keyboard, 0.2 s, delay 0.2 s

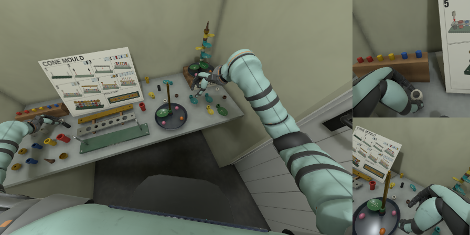R 75 356 371, -40 91 -13, -31 1 95, 19, tips 13 18 105, 13 61 105, 5 37 62. L -670 559 357, 35 85 40, 76 0 -65, 11, tips 13 -22 105, 13 -54 105, 5 -36 60. Base. Camera 573, -1 83 56, 100 1 0

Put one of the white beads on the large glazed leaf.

L> d6 r21 w1 e2 x11
